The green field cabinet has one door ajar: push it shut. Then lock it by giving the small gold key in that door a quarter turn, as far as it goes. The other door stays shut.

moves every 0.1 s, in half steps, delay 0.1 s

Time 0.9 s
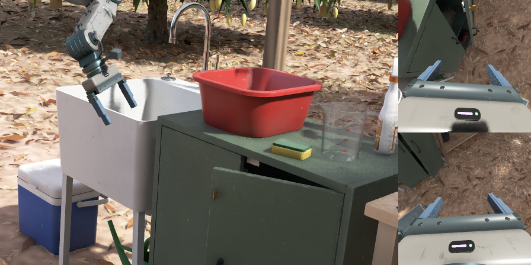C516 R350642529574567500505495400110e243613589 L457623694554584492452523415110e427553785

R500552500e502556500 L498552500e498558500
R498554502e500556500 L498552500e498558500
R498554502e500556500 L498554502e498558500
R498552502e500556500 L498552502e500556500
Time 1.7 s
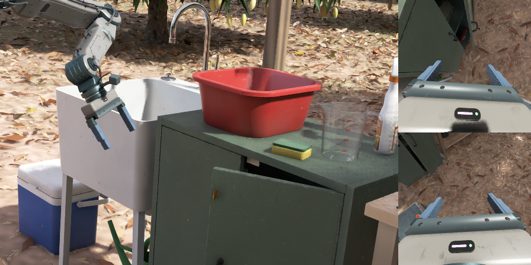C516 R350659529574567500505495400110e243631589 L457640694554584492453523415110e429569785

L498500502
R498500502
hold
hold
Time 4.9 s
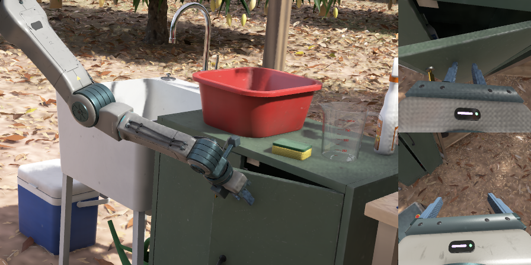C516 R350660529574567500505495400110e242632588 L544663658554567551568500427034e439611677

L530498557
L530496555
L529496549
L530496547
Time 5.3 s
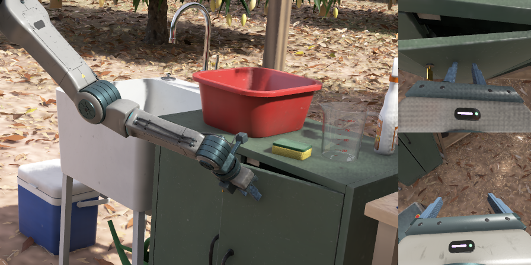C516 R350660529574567500505495400110e242632588 L550663667554567551568500427034e442610682

L527496538
L525496536
L519496525
hold
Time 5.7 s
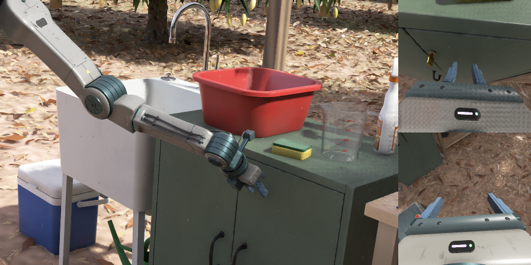C516 R351660529574567500505495400110e242632588 L555663673554567551568500427034e445606684

hold
hold
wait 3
L497494504
hold
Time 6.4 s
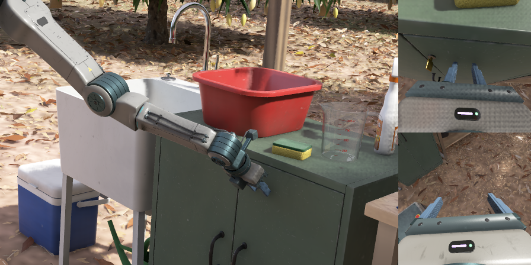C516 R350660529574567500505495400110e242632588 L556663675554567551568500427034e446605684

hold
L498494502
hold
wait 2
L481496493507500493500
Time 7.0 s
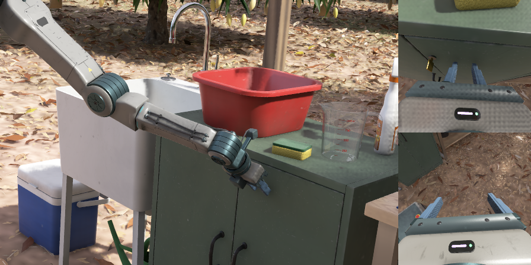C516 R350660529574567500505495400110e242632588 L556663675554567551568500427034e446605685

L462496486512500486500
L440498481522500477500
L431496486528500472500
L431494500533500466500
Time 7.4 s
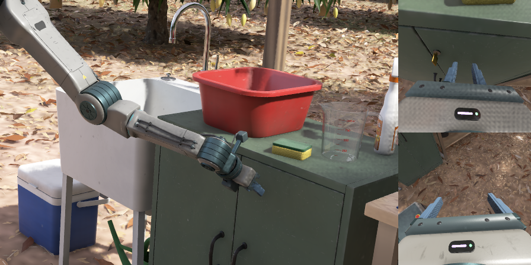C516 R350660529574567500505495400110e242632588 L551662673559559555568500427034e442612686

L435494513535500465500
L443496530536500463500
L450496539536500463500
L464496553536500463500
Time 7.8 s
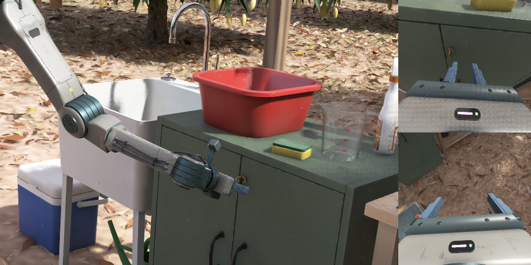C516 R350660529574567500505495400110e242632588 L540662676569532565568500427034e428625690

L479494560535500465500
L503496563533500468500
L522496560528500472500
L533496551519500481500
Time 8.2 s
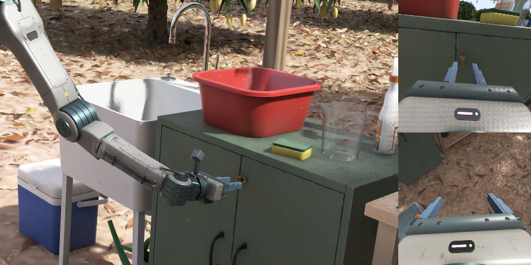C516 R350660529574567500505495400110e242632588 L539662686573506568568500427034e427626692

L532496541
L522496527
hold
hold
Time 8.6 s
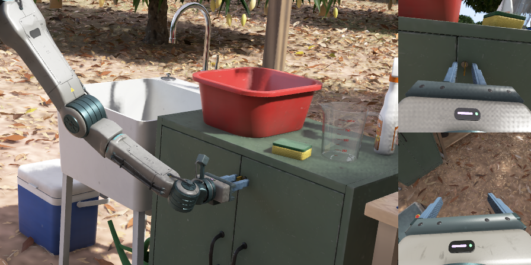C516 R351660529574567500505495400110e242632588 L544662691573500568568500427034e430623691

hold
hold
L500498502500500500466
hold
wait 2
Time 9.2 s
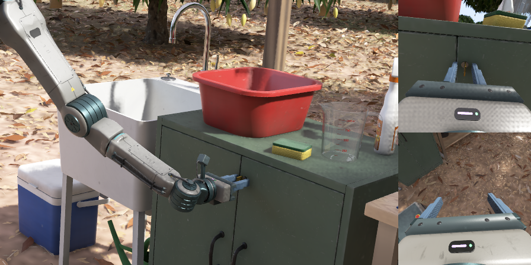C516 R350660529574567500505495400110e242632588 L544662691573500568568500427031e431623691

hold
hold
L496496501493500493500
L498496502484500484500
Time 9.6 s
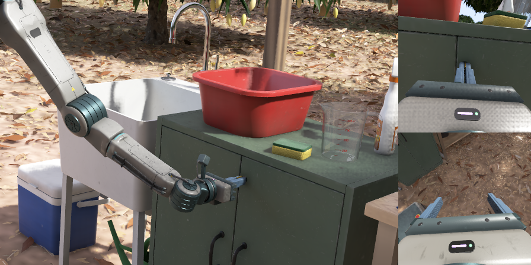C516 R350660529574567500505495400110e242632588 L544662691573500568568499427003e431623691

L498496502465500465500
L498496502444500443500
L498496502434500436500
L496496501442500441500
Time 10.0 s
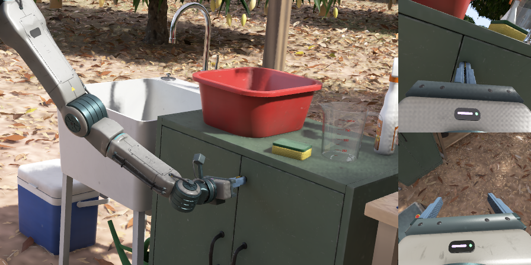C516 R350660529574567500505495400110e242632588 L544662691573500568566472430003e431623691

L496496501452500453500
L496496501461500460500
L496496501465500465500
L496496501465500465500
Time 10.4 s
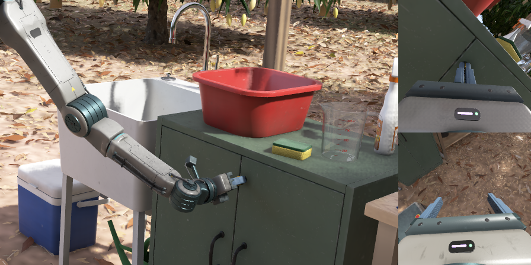C516 R351660529574567500505495400110e242632588 L544662691573500569553437444003e431623691

L496496501456500455500
L496496501436500436500
L496496501426500427500
L496498501424500424500
